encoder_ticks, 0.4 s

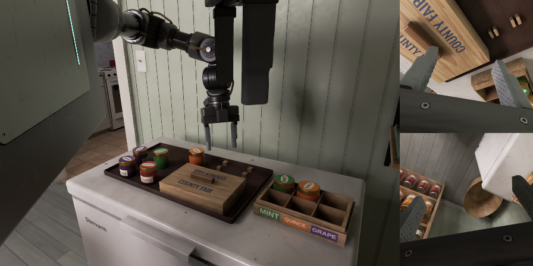R joints 124 3 -83 127 -74 31 -140, 316 -16 418, 0 0 -100, 0 100 0, 110. L joints 78 76 -97 110 -67 1 34, 391 462 141, 1 -21 -98, 100 5 0, 70. Torso joints 880. Camera 250 -279 459, 9 93 -34, 99 -11 -4
3455,2087,1100,3492,1201,2406,455,110,2941,2915,950,3294,1284,2065,2440,70,880

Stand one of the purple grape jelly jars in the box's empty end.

3456,2087,1100,3491,1201,2406,455,110,2899,3094,943,3325,1311,2088,2290,70,880
